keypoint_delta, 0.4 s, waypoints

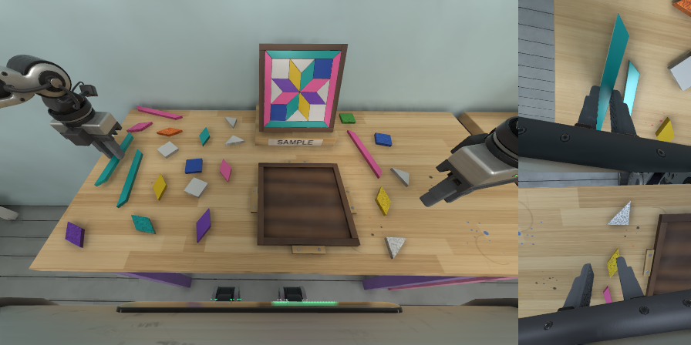R 327 303 158, 0 100 0, -98 0 -20, 33. L -388 385 331, 0 100 0, 100 0 -6, 16. Base. Head 0 55. Camera 1285, 0 82 57, 100 0 0

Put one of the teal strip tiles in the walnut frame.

R500500500 L639488490483499495519499509 B500500500
